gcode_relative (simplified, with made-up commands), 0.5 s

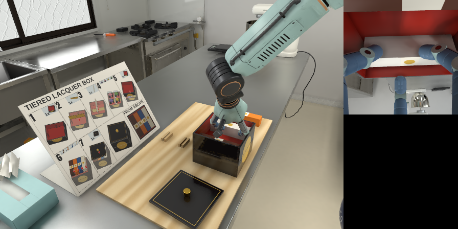R 379 -111 123, -7 -54 -84, 75 -59 31, 51, tips 0 -35 147, 30 17 147, -27 15 145. Base. Camera 317 576 553, 32 -80 -50, -94 -35 -4

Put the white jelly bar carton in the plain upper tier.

G91 G1 X0.6 Y-2.7 Z14.2 A0.8 B-1.1 C-1.8 S62.3
M100 (thumb) 0.0 -2.1 0.0
M100 (index) 2.3 1.0 0.0
M100 (middle) -5.4 4.0 1.7
